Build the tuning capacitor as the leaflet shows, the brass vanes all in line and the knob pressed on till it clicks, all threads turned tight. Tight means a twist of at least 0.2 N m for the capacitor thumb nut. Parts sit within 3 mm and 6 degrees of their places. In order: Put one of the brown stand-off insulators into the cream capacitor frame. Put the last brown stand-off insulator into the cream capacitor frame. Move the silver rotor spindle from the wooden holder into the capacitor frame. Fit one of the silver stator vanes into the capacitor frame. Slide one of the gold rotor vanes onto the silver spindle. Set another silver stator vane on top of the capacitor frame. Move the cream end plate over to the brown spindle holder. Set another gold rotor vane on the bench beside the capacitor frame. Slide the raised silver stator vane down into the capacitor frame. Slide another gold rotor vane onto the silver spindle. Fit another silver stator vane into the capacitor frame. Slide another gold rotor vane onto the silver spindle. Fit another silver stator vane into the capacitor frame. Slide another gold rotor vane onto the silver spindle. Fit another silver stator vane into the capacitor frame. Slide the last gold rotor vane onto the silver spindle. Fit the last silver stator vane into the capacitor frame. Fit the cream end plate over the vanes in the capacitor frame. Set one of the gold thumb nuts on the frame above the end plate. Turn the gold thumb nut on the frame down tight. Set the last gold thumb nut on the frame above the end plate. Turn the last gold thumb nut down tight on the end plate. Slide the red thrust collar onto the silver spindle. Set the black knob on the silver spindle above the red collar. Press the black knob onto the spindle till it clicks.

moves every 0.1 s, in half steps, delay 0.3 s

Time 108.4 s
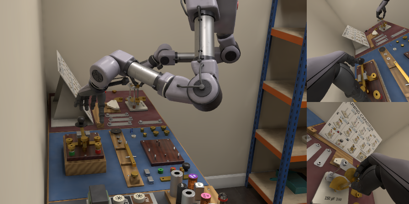C520 R486648720487598517401486505011t516530624i521556623m505556622r488543556l472540550e595594693 L453629563497600505549505413096t515512623i526395624m505394625r484394622l460398603e540588511

R512526495499462492500t502527490i499493498m500494498
R512520495500454494500
R510516495500450494500t500525491m500495498
R510512495498450496500t499523491i499492498m500496498
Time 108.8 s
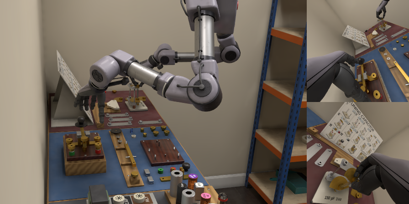C520 R486648720487598517401487499011t516530624i521557623m505556622r488543556l472540550e595594696 L453629563497600505549505413096t515512623i526395624m505394625r484394622l460398603e540588511

R508508497498460496500t499523492
R506508496500492496500t499522492
R503508494500522498500
R503508494498540498500
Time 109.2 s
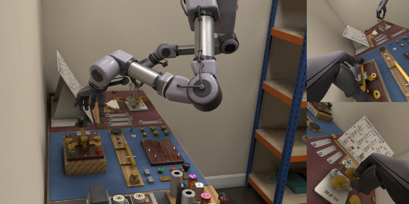C520 R487648720483598512407488465011t518531624i521558624m505556623r488543556l472540550e595586713 L453628562497600505549505413096t515512623i526395624m505394625r484394622l460398603e540588511

R501508494498548498500t500520493
R501508494500548498500
R502508496500548498500
R500510498500550498500t504520493m500492497
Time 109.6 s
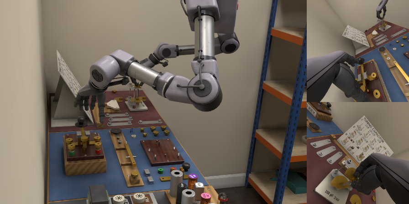C520 R487648720484598513404488474011t516532624i522559624m505558623r488543556l472540550e596587709 L453628562497600504549505413096t515512623i526395624m505394625r484394622l460398603e540587511

R500508498502550498500
R500508498502550496500
R500508498500550498500
R500508498500548498500
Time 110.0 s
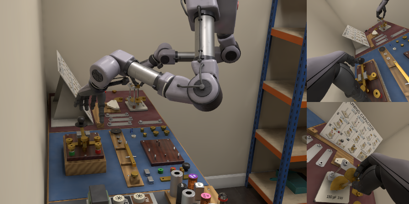C520 R487648719489598516401488505011t515532624i521559624m505558623r488543556l472540550e594595692 L453628562497600504549505413096t515512623i526395624m505394625r484394622l460398603e540587511

R502508498500536498500t505520493m500493497
R502512498500506498500
R502516498500474498500t506520493
R504522498500458498500
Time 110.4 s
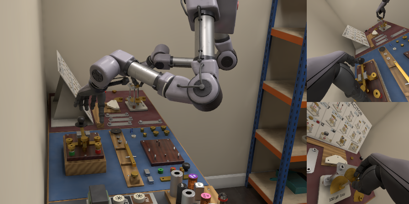C520 R487648719497598519411488544011t515532624i521559624m505558623r488543556l472540550e588600677 L453628562497600504549505413096t515512623i526395624m505394625r484394622l460398603e540587511

R506528498498452498500
R506532498498452498500t499521493i499493498m500496499
R508536495498458496500t498522492i499492498m500496499
R507536493498474494500t498524491i499492498m500497499
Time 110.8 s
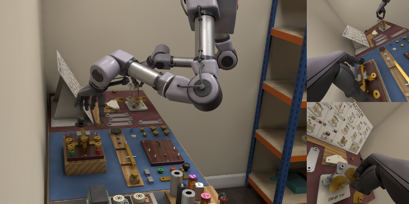C520 R487648720494598520406488533011t518531624i521558624m505556623r488543556l472540550e590599680 L453628563497600505549505413096t515512623i526395624m505394625r484394622l460398603e540587511

Rt498525491
Rt498525491
hold
hold
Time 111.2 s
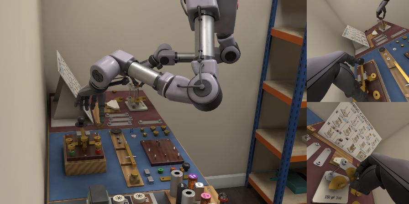C520 R486648720488598518401487505010t520530624i521558624m505553622r488543556l472540550e594595692 L453629563497600505549505413096t515512623i526395624m505394625r484394622l460398603e540587511

Rt497524491
hold
R509534491498488494500
R509532493500472494500
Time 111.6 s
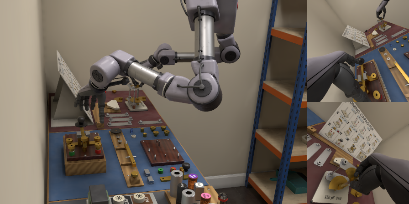C520 R486648720488598517401487505010t520530625i521558624m505553622r488543556l472540550e594595693 L453629563497600505549505413096t515512623i526395624m505394625r484394622l460398603e540588511

R509528493500460494500
R509526493500452494500
R509522493500450494500
R510520495500448494500
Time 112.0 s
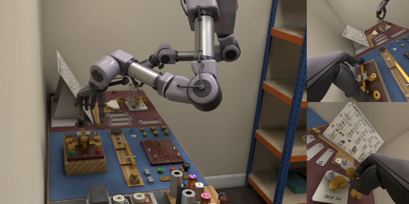C520 R486648721486598516401486495010t520530624i521558624m505553622r488543556l472540550e595593698 L453629563497600505549505413096t515512623i526395624m505394625r484394622l460398603e540588511

R510516495498448494500
R510514495500450494500
R508510495500452496500
R508508497500454496500
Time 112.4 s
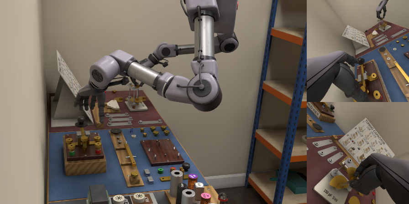C520 R486648721482598511409487461010t522531624i521558624m505553622r488543556l472540550e595585715 L453628563497600505549505413096t515512623i526395624m505394625r484394622l460398603e540588511

R506506498500480496500
R504508496500514498500
R503510492500538498500t497521493
R501508492500550498500t497520493i499491497m500497499
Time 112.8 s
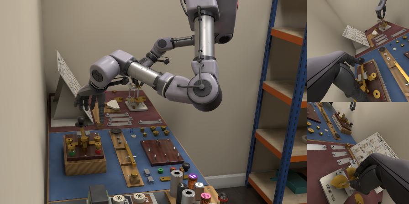C520 R487648720480598505428488432010t522531624i522559624m505554622r488543556l472540550e589577729 L453628562497600505549505413096t515512623i526395624m505394625r484394622l460398603e540588511

R499508492498552498500t499520493
R501508494500554498500t501520493i499493497
R500508494500554498500t503520494i499494498m500496499
R500508496500554500500t505519494m500494498
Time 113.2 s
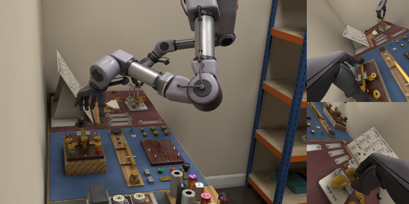C520 R487648720482598509414489449011t518531624i521559625m505556623r488543556l472540550e593581721 L453628562497600505549505413096t515512623i526395624m505394625r484394622l460398603e540587511

R500508498502554500500t505520493
R500508496502554498500t505520493m500493497
R498508496500554498500t505519494m500494497
R498508498500554498500
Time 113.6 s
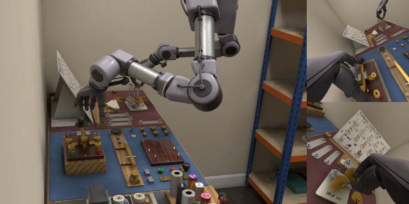C520 R487648720486598514402488487011t516531624i521558624m505557623r488543556l472540550e596590703 L453628562497600504549505413096t515512623i526395624m505394625r484394622l460398603e540587511

R498508496500554498500t505519493m500492496
R498506496500556498500t503519494i499492498m500490496
R500506498500554500500t500516495i499493498m500492497
R500506498500554500500t499516495m500489496
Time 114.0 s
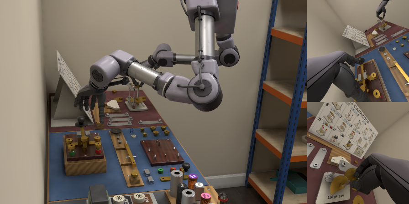C520 R487648720493598518404489526010t520533624i521558624m505558624r488543556l472540550e592598684 L453628562497600504549505413096t515512623i526395624m505394625r484394622l460398603e540587511

R500508498500552498500t500515495m500492496
R500508498500550498500t501512496i500496499m500493497
R502510498500524498500t502510496i500498499m500494497
R504512498500488498500t501508497i499500500m500495498
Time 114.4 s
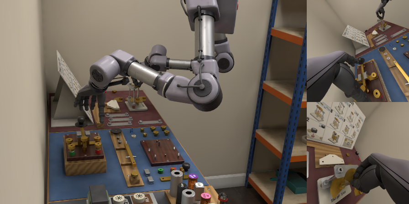C520 R487648719501598519422489561007t521535624i521556624m505558624r488543556l472540550e583602670 L453628562497600504549505413096t515512623i526395624m505394625r484394622l460398603e540587511

R506514500500464500500t497508498m500497500
R506518500500454500500t496510497i500499499m500497499
R508520497498452498500t496513495i500495498m500494498
R508524497498450498500
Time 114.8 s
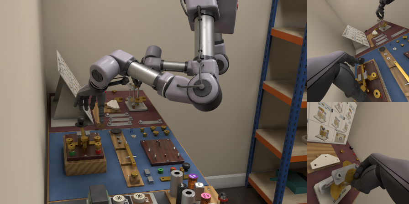C520 R486648719504598519432489572008t520534624i521556624m505559624r488543556l472540550e578603667 L453628562497600504549505413096t515512623i526395624m505394625r484394622l460398603e540587511

R508526499498450498500t496511496i500497499m500495499l500500501
R510530499498450496500t495505499i500501501m500499501r500499502l500500502
R512532499498452496500t494504499r500498504l500499503
R512534499498456496500r500498504l500499503
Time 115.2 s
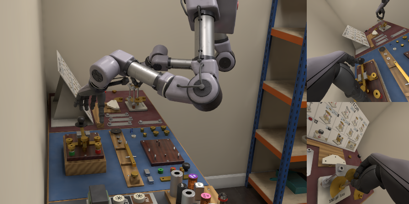C520 R486648720496598520411487544006t521535623i521555623m505558623r488543556l472540550e587600676 L453628562497600505549505413096t515512623i526395624m505394625r484394622l460398603e540587511

R512536499498470494500r500499504l500499503
R512536497498486494500
Rt492507499m500499500
R512536497500498494500
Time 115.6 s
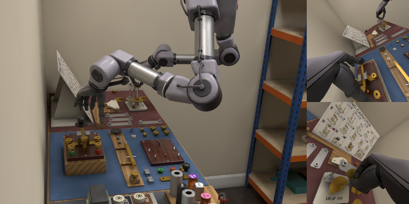C520 R486648720489598518402487511006t524535623i521555623m505557624r488541559l473539553e593596689 L453628563497600505549505413096t515512623i526395624m505394625r484394622l460398603e540587511

Rt492509498i500500501m500498499r500500499
R512524495t492510497l500500499
R512506495t492511497i500499501m500498499
R510490497t492511497i500497500m500497499r500500498
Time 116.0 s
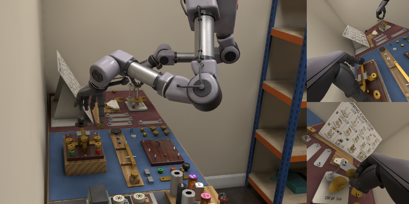C520 R486648720488598517401487506006t525535624i521555623m505557624r488541561l473539555e594595693 L453629563497600505549505413096t515512623i526395624m505394625r484394622l460398603e540588511

R504474498r500501498l500500498
R500464504t496504498i500499499m500496498
R498462504r500501498l500501498
R500472502t498501499i500502500m500496498
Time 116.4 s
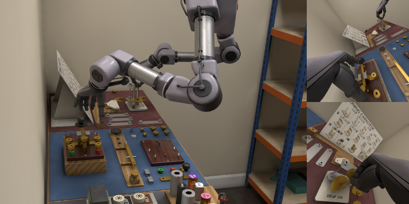C520 R487648719490598517401488506004t522538623i521556624m505559624r488541560l473539554e595594694 L453628562497600504549505413096t515512623i526395624m505394625r484394622l460398603e540588511

Rt498499501i500502501
Rt498492503i500505502m500503502r500499506l500499505
Rr500499506
Ri500503501
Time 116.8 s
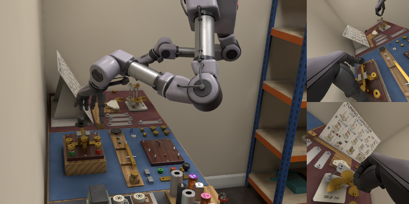C520 R487640719490598517401489505000t517542622i521555623m505556623r488542557l472540552e596592698 L453628562497600504549505413096t515512623i526395624m505394625r484394622l460398603e540587511

Rr500499504l500499504
Rm500501500
hold
hold
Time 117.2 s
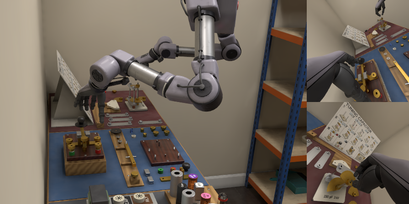C520 R487640719490598517401489505009t515535624i522559625m505559625r489541563l473539557e596592698 L453628562497600504549505413096t515512623i526395624m505394625r484394622l460398603e540587511

R498506502484510499500t500498500i500502500m500502500
R496510504468520501500t500495500i500505500m500505500
R497510508464524503500t500492500i501508500m500508500
R499508506468520503500t501491500i501509500m500509500
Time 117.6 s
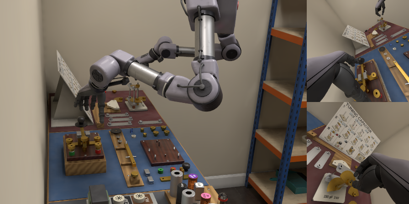C520 R487640719490598517401489505010t515534625i522560625m505559625r489540566l473538560e596592698 L453628562497600504549505413096t515512623i526395624m505394625r484394622l460398603e540587511

R500508502480512502500
R498502500494504500500t500497500i500503500
Rt500499500
hold
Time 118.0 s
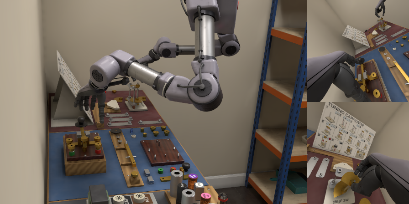C520 R487642720490599494403492523025t515527625i522567625m505567625r489540566l473538560e596589707 L453628562497600504549505413096t515512623i526395624m505394625r484394622l460398603e540587511

hold
hold
R500514500
R502526502
R502528502
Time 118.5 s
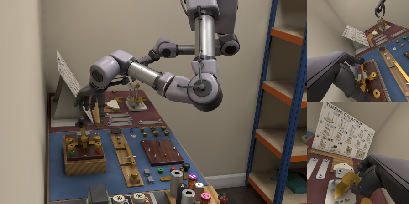C520 R487642720490599491403492525031t515524625i523570625m505570625r489540566l473538560e596588708 L453628562497600504549505413096t515512623i526395624m505394625r484394622l460398603e540587511

R500526500
R500516500
hold
hold
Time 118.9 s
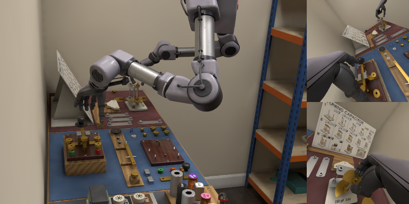C520 R487647720489599491403492525031t515524625i523570625m505570625r489540566l473538560e595590705 L453628562497600504549505413096t515512623i526395624m505394625r484394622l460398603e540587511

hold
hold
Rt500504500i500497500m500497500
Rt500506500i499494500m500493500
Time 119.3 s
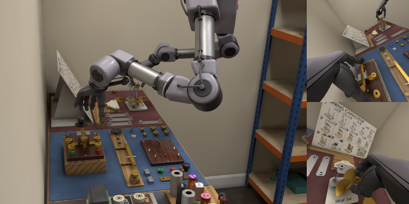C520 R487648720489599491403492525031t515524625i523570625m505570625r489540566l473538560e595591704 L453628562497600504549505413096t515512623i526395624m505394625r484394622l460398603e540587511

Ri499490500m500490500
Rt500505500i499495500m500495500
R502504498t500504500i499494500m500495500
Rt500504500
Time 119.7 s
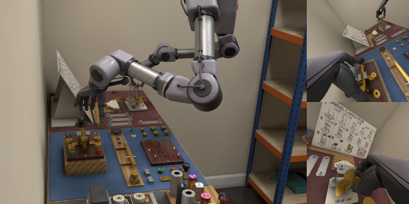C520 R487648720489599491403492525024t515528625i522567626m505566625r489540566l473538560e595591704 L453628562497600504549505413096t515512623i526395624m505394625r484394622l460398603e540587511

Rt500505498i500495499m500497499
Rt501516495i499490497m500493497r500500498l500500498
Rt503524491i499487495m500490495r500500497
Rt503522492i499490496l500500497
Rt503522492i499489496m500489495r500500497
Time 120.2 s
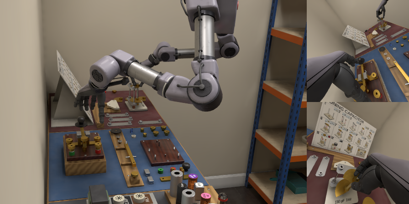C520 R486648720489599491403491525016t515530625i522562626m505560625r489540566l473538560e595591704 L453628562497600504549505413096t515512623i526395624m505394625r484394622l460398603e540587511

Rr500500497l500500498
Rt503522492m500488495l500500498
R502500498502500498500i499490497m500489495r500500497l500500498
R502496498506500496500t502521492l500500498
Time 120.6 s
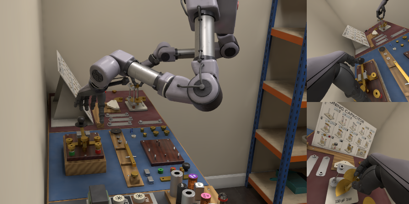C520 R487648720489599491403491525012t515533624i522560625m505559625r489540562l473538557e595591704 L453628562497600504549505413096t515512623i526395624m505394625r484394622l460398603e540588511

R500492496511500493500t502520493i499491497m500490495r500501497l500501498
R498488496515500491500t502518494m500490496l500501498
R498484496511500493500t502517494i499492497m500491496r500501498l500501498
R500482500t501516495r500501499l500501498
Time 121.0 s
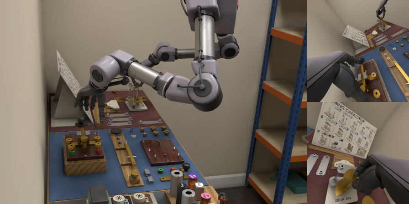C520 R487648720491599494403493525012t515533624i522560625m505559625r489540559l473538554e595591703 L453628562497600504549505413096t515512623i526395624m505394625r484394622l460398603e540588511

R502480502t501515495i499493498r500501499
R502480500m500492496r500501499l500501499
R500480498
R498482500t501514496
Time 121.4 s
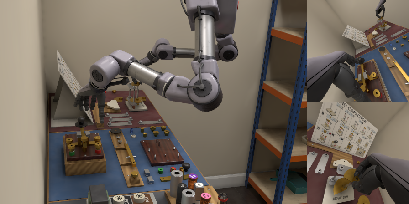C520 R487645719495600501403495524012t515533624i522560625m505559625r488542556l473539552e593594699 L453628562497600504549505413096t515512623i526395624m505394625r484394622l460398603e540587511

R500486502
R500492500
hold
hold
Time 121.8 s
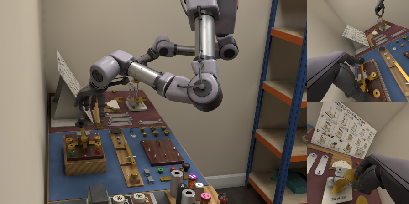C520 R487640719495600501403495524012t515532624i522560625m505559625r488543556l472540551e593592702 L453628562497600504549505413096t515512623i526395624m505394625r484394622l460398603e540587511

hold
Ri500494498m500493497
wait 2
R507484485500496500500t501514496
R515472467500492500500
R527480444500486500500
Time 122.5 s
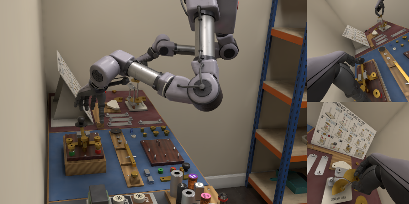C520 R487640719495600501403495524012t515532624i522560625m505559625r488543556l472540551e594592702 L453628562497600504549505413096t515512623i526395624m505394625r484394622l460398603e540587511

R534496427500482500500
R536514423500480500500
R532532429498482500500
R526552446498486500500
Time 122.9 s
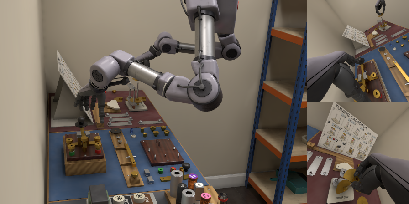C520 R490636712495600501402495518012t515532624i522560625m505559625r488543556l472540551e597592697 L453628562497600505549505413096t515512623i526395624m505394625r484394622l460398603e540588511

R519570458498488500500
R514580471500492500500
R508582481500496500500
R507584485498496500500
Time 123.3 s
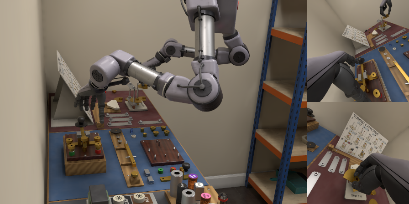C520 R497641698495600500400495506012t515532624i522560625m505559625r488543555l472540551e602593676 L453628562497600504549505413096t515512623i526395624m505394625r484394622l460398603e540588511

R507584487498496500500
R505572490500498500500
R503556494
R502540498
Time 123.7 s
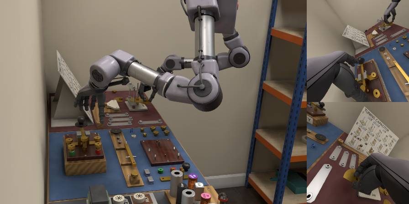C520 R500661692495600499400495500012t515532624i522560625m505559625r488543556l472540551e600594669 L453628562497600504549505413096t515512623i526395624m505394625r484394622l460398603e540588511

R500526500
R498516500
R500510500
hold
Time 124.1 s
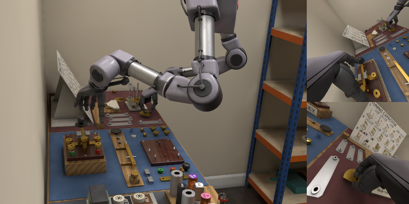C520 R501674690495600499400495499012t515532624i522560625m505559625r488543555l472540551e597596667 L453628562497600504549505413096t515512623i526395624m505394625r484394622l460398603e540588511

hold
R500500500
hold
Rt501510497i500496499m500495498
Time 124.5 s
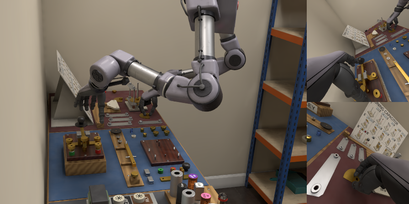C520 R500677690495600499400495499012t515532624i522560625m505559625r488543555l472540551e596596668 L453628562497600504549505413096t515512623i526395624m505394625r484394622l460398603e540587511

Rt500503499i500499499m500498499
R500498500t500499500i500501500m500501500
hold
Ri500501500m500501500
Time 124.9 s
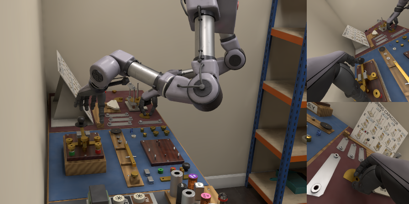C520 R500677690495600499400495499013t515532624i522560625m505560625r488543555l472540551e596596668 L453628562497600504549505413096t515512623i526395624m505394625r484394622l460398603e540587511

Rt500499500i500501500m500501500
Rt500497500i500503500m500503500
Rt500493500i501507500m500507500r500499503l500499502
Rt500495500r500498506l500499504
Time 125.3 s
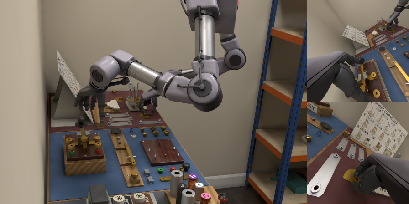C520 R500677690495600499400495499016t515530624i522562625m505561625r488543555l472540551e596596668 L453628562497600504549505413096t515512623i526395624m505394625r484394622l460398603e540587511

Rr500498508l500499504
Rt500501500i500501500m500501500l500499505
R500484502t500498500i500502500m500503500r500500504l500499504
R498460502500498500500t500495500i501506500m500506500r500500503l500499504
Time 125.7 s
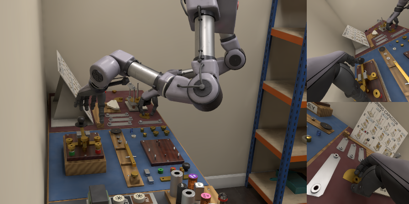C520 R500677690495600499400495499028t515525625i522568625m505568625r488541560l473539554e596596667 L453628562497600504549505413096t515512623i526395624m505394625r484394622l460398603e540587511

R495436506500496500500t500492500i501508500m500508500
R487414513498494502500
R480410520496488502500i500503500
R470410529496484500500
